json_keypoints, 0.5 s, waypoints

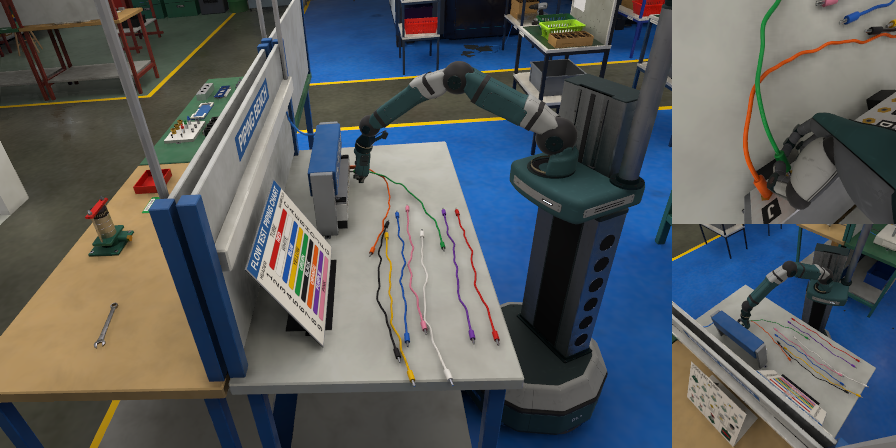R 504 -530 56, 9 -77 -63, 25 63 -74, 2, tips 20 34 106, 21 57 106, 7 45 63. Base. Camera 1118 1064 964, -25 -79 -55, -93 36 -9
{"arm": {"points": [492.6, -436.8, 131.2, 501.0, -536.6, 64.2, 506.6, -522.5, 47.6], "thumb": [19.7, 33.7, 106.2], "index": [20.5, 57.2, 106.5], "middle": [6.6, 45.2, 63.0]}, "base": [0.0, 0.0, 0.000]}

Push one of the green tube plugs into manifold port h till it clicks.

{"arm": {"points": [490.4, -435.8, 130.5, 499.3, -535.0, 62.8, 504.2, -522.5, 48.0], "thumb": [19.0, 49.8, 98.3], "index": [21.3, 42.1, 97.5], "middle": [6.7, 44.8, 62.3]}}
